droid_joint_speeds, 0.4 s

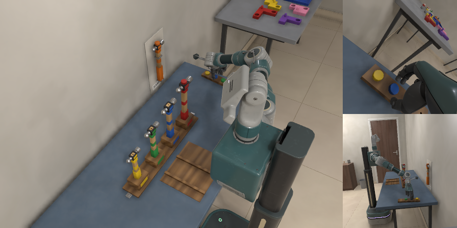R joints 85 68 -121 60 -119 57 -81, 489 -668 41, 0 -3 -100, 6 -100 3, 39, tips 15 20 124, 24 73 126, 7 74 125, -10 40 66, -22 39 59. Torso joints 616. Base. Camera -132 639 1304, 40 -54 -74, -83 -55 -4

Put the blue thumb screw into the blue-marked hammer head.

[-0.08, -0.05, 0.00, -0.07, 0.00, -0.08, 0.06, 0.66, 0.000, 0.000, 0.000, -0.001, -0.008, 0.002, -0.003, -0.004, 0.000, 0.000, 0.000, 0.004, 0.001, 0.000, 0.000, 0.000, 0.000, 0.000, 0.000]
